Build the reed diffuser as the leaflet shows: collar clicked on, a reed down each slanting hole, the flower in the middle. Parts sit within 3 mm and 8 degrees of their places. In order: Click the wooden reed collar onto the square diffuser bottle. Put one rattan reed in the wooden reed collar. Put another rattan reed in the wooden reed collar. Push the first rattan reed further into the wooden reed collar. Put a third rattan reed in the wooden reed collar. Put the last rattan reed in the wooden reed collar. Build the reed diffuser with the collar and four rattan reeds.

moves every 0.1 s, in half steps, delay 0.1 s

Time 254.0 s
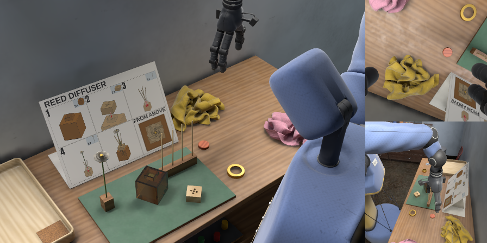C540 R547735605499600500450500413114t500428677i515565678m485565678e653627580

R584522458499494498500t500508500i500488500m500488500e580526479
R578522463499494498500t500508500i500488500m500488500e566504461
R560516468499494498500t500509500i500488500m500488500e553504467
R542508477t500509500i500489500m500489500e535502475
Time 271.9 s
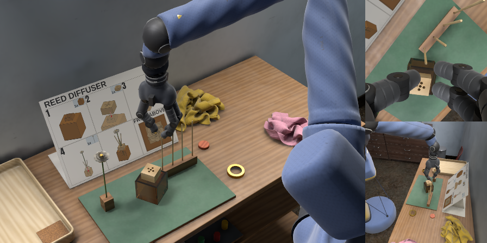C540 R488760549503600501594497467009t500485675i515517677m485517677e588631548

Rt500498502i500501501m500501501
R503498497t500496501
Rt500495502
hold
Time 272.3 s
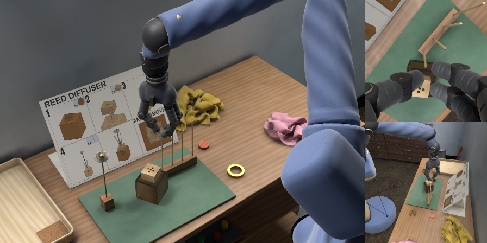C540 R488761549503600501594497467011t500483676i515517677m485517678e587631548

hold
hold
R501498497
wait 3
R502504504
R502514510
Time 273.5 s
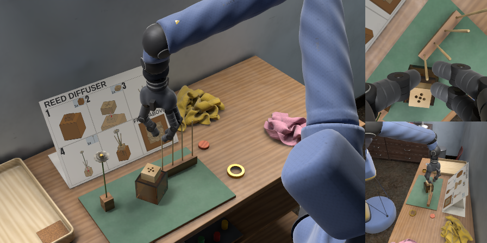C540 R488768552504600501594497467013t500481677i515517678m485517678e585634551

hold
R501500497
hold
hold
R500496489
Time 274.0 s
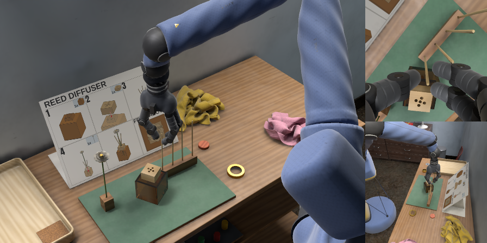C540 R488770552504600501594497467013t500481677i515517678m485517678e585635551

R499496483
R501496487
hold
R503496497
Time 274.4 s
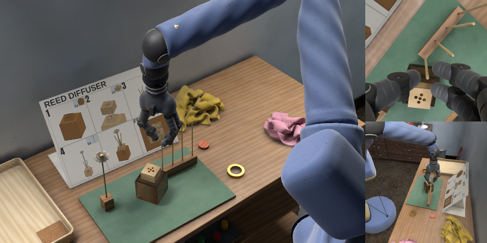C540 R488770550503600501594497467013t500481677i515517678m485517678e584635551

hold
Rt500509499i500491499
hold
hold
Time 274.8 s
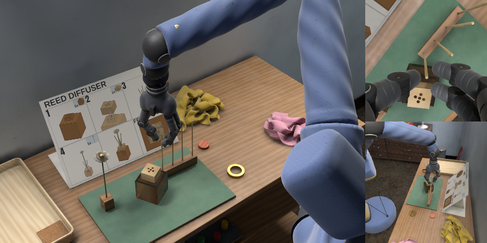C540 R488770550503600501594497467007t500485676i515513677m485517678e585635551

hold
hold
Ri500498499
Rt500502499i500497499
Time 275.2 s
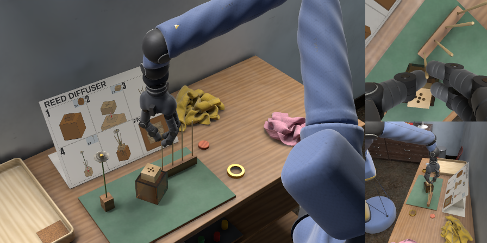C540 R488770550503600501594497467001t500490676i515509677m485517678e585635551

Ri500496499
Ri500496499
Rt500502499
Rt500503499
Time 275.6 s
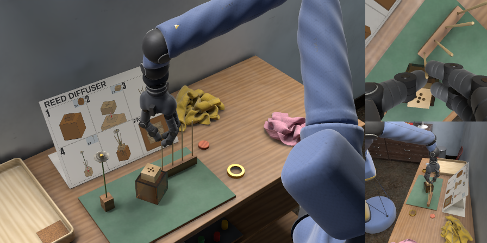C540 R488770550503600501594497467000t500490676i515508677m485517678e585635551

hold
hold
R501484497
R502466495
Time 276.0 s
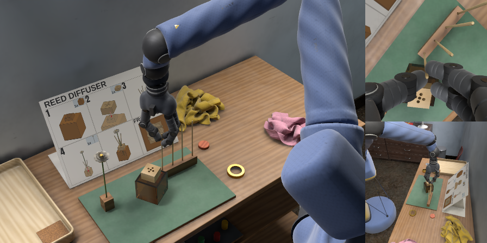C540 R488770550503600501594497467000t500490676i515508677m485517678e585635551

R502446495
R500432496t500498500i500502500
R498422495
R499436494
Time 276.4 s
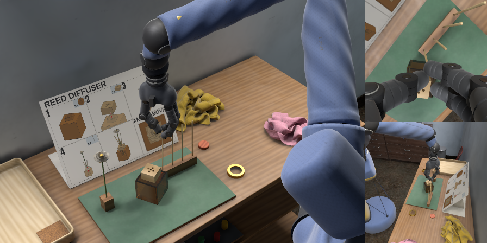C540 R488759549503600501594497467000t500492675i515506676m485517678e588630547

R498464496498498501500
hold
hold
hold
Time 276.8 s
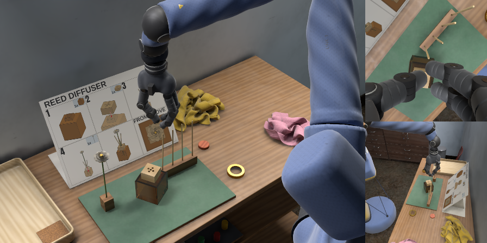C540 R487751549503600500595497468000t500490675i515508676m485517678e590627545

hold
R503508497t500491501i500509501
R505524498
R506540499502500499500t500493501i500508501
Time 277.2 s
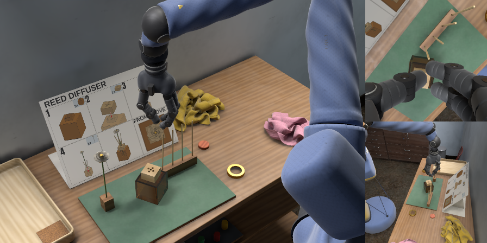C540 R487752549503600500595497468003t500488675i515510677m485517678e590627545

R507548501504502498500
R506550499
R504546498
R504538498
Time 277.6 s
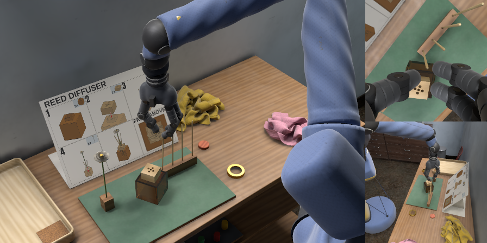C540 R488763549504600502594497467013t500481676i515517678m485517678e587631548

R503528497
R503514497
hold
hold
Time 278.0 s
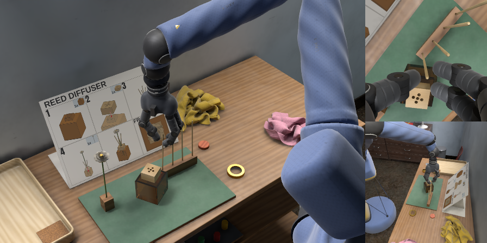C540 R489770549504600502594497467014t500481676i515518678m485517678e585635551

hold
hold
Rt500509499i500491499
hold
hold
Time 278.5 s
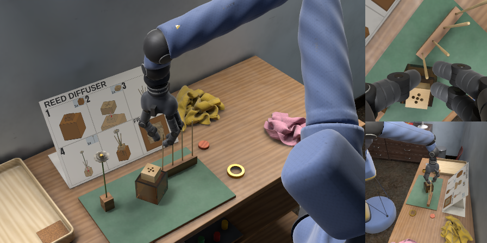C540 R489770549504600502594497467011t500483676i515516678m485517678e585635551

hold
hold
Ri500497499
Rt500501500i500496499
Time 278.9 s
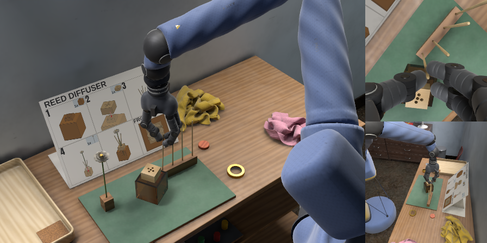C540 R489770549504600502594497467001t500490675i515510677m485517678e585635551

Ri500495499
Rt500502500
Rt500503500
Ri500498499
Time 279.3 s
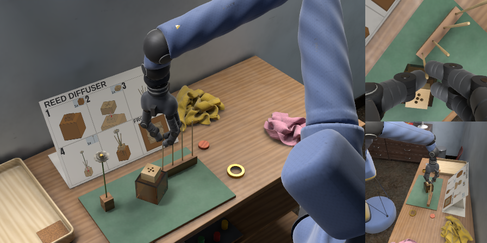C540 R489770549504600502594497467000t500490676i515507677m485517678e585635551

Rt500503499
R501496497t500503498i500499498
R497484499
R495468498
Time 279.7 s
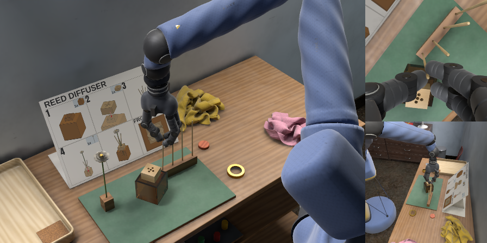C540 R489770549504600502594497467000t500491676i515508677m485517678e585635551

R497448497
R498430496
R499420494
R496416491498500501500
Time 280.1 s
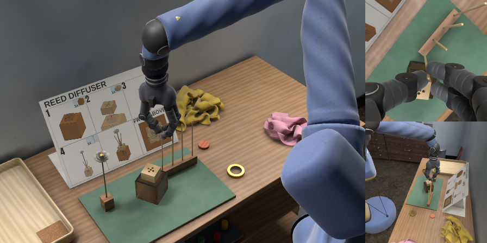C540 R488757549504600502594497467000t500492675i515509676m485517678e588628546

R486408484492500501500
R480406474486498502500
R471426465482498504500
R467454460480500505500
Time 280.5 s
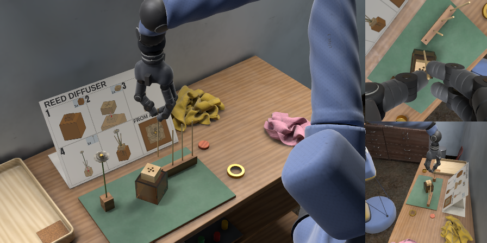C540 R485740546502600496595497468000t500492675i515509676m485517678e591623541

R476490471486500502500
R488514483
R499514492498500501500
hold
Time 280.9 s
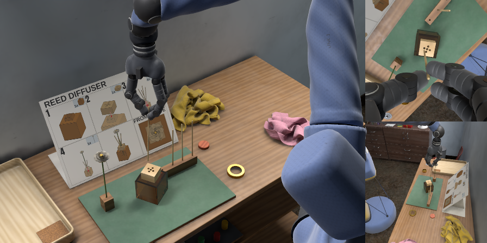C540 R479737540501599486595495468000t500492675i515509676m485517678e589624542

hold
hold
R503508497
R504520498
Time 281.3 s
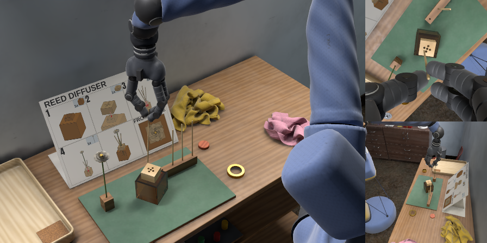C540 R479737540500599486595496468000t500492675i515509676m485517678e589625543

R504524498
R502522495
R501522493
R501526493
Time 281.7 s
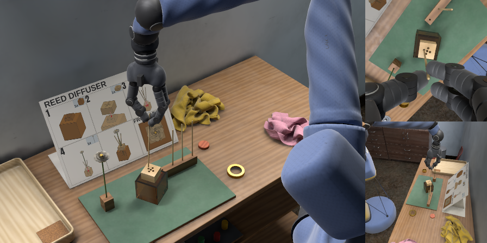C540 R480742540500599486595495468000t500492675i515509676m485517678e589627545

R502542490501500502500
R501558488
R501566487499500503500
R499564487
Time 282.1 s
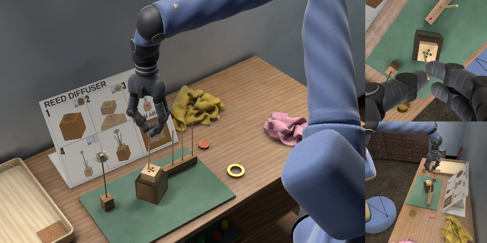C540 R480752538500599486595496468000t500492675i515509676m485517678e587632549

R500552489502500504500
R502536490
R501514493
hold
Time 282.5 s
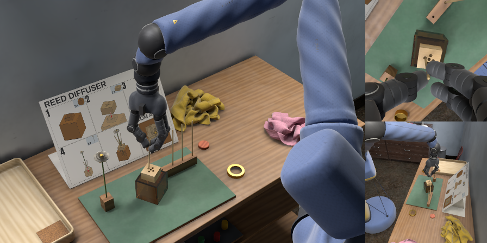C540 R479765536498599486595497468000t500492675i515509676m485517678e585638553

hold
hold
Rt500499500i500499500
Rt500501500i500499500
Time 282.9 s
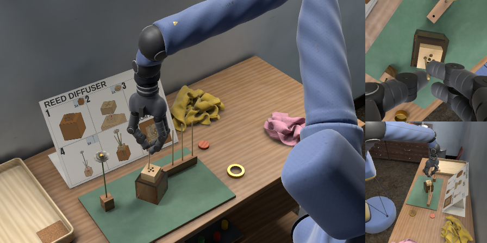C540 R479765536498599486595498468000t500492675i515509676m485517678e585638553

Rt500499500i500502500m500502500
Rt500498500i500503500m500503500
Rt500496500i500504500m500504500
Rm500501500
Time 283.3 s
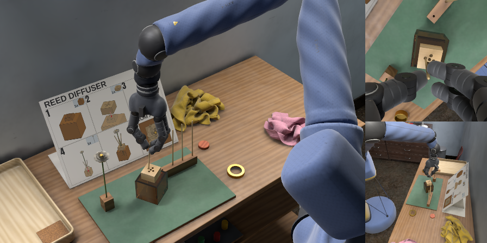C540 R479765536498599486595498468003t500490675i515511676m485519678e585638553

Rt500494500i500503500m500498500
Rt500494501i500503501
R504496498i500503501
R504482500t500497501i500503501
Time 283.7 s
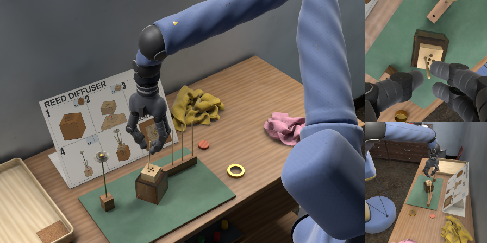C540 R479765536498599486595498468010t500484676i515515677m485518678e585638553

R505466502i500502501
R510452508
R519450518504502498500
R539470537509502496500
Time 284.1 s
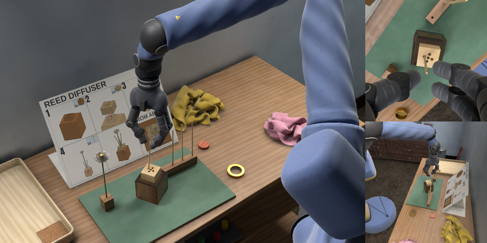C540 R481758538498599487595498468014t500481677i515517678m485518678e590635551

R557500553515500493500
R561516558516500493500
R557518553516502493500
R537518534513502494500
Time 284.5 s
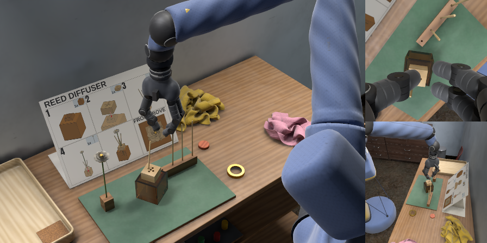C540 R492758550502600496594497467014t500481677i515517678m485518678e596633549

R519516513507500497500
R508510503
R504502500
hold
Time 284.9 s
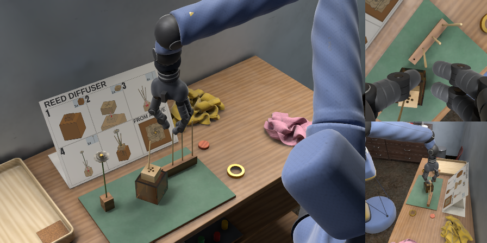C540 R496761554504600501594497467014t500481677i515517678m485518678e596633549

hold
R501506497
R499516498
R499524498
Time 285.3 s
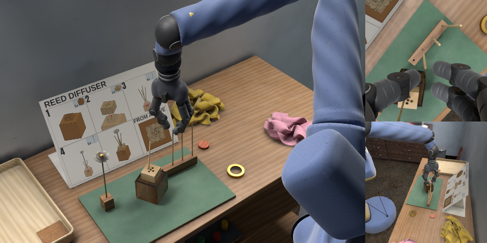C540 R496762554504600501594497467014t500481677i515517678m485518678e596633549

R501528497
R501524497
R501516497
R501506497
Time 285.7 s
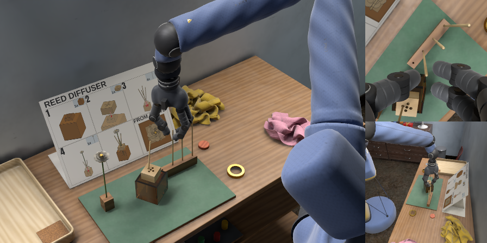C540 R496769554504600501594497467014t500481677i515517678m485518678e594637552

hold
hold
R503498501
R502498504
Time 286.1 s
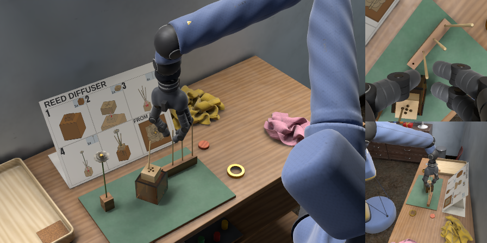C540 R496770554504600501594497467014t500481677i515517678m485518678e594637552

hold
R502496499
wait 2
Rt500509499i500491498
hold
